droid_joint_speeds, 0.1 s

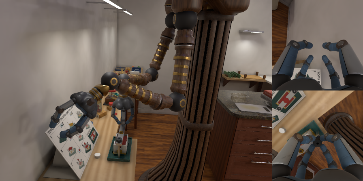R joints -30 19 -34 87 11 -103 -124, 409 242 1047, 0 0 -100, -99 -16 0, 30, tips 0 -24 179, 25 0 179, 0 26 179, -26 0 179. L joints -82 -13 116 113 0 -63 -150, 609 719 1259, 61 56 -55, 21 56 80, 54, tips 0 37 178, 37 0 179, 0 -37 179, -37 0 178. Torso joints 713. Base. Camera 293 1374 1659, 3 -94 -33, -100 -5 4

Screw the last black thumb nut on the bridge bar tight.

[0.00, 0.00, 0.00, 0.00, 0.00, 0.00, 0.00, 0.93, 0.000, 0.014, -0.004, -0.022, 0.000, -0.009, 0.000, -0.021, -0.008, 0.021, 0.000, -0.008, 0.00, 0.00, 0.00, 0.00, 0.00, 0.00, 0.00, 0.72, 0.000, 0.000, 0.000, 0.000, 0.000, 0.000, 0.000, 0.000, 0.000, 0.000, 0.000, 0.000, 0.000, 0.000, 0.000, 0.00]
